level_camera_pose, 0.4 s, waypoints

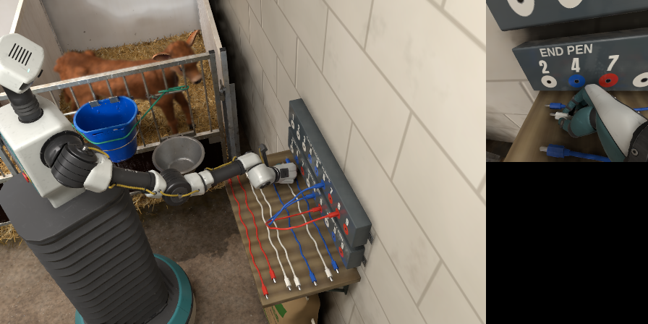R 90 1337 1175, -5 73 69, 100 -1 8, 1, tips 17 35 124, 16 58 125, 6 44 71, -10 40 63, -21 39 57. Base. Camera 1350, -4 74 67, 100 5 0
R522834544495573569600499508001t500500500i500500500m500500500r500500500l500500500 B500500500

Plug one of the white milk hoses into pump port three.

R522835544494573568600500509000t503533484i506469483m500500496r500500496l500501497
